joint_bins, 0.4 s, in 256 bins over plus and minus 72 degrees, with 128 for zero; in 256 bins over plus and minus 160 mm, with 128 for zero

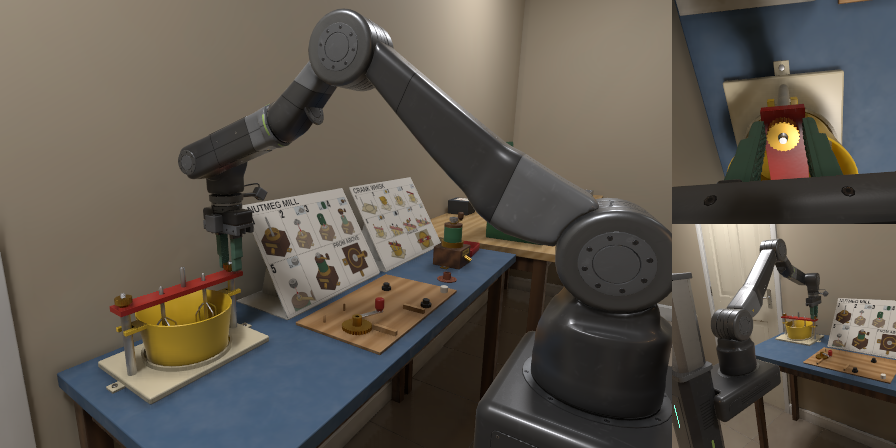R joints -10 60 49 0 71 -80, 735 49 163, 0 0 -100, -100 0 0, 32. Torso joints 495. Base. Camera 33 582 434, 60 -77 -21, -79 -61 0

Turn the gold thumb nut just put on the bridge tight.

128 128 128 129 128 38 74 128 128 128 128
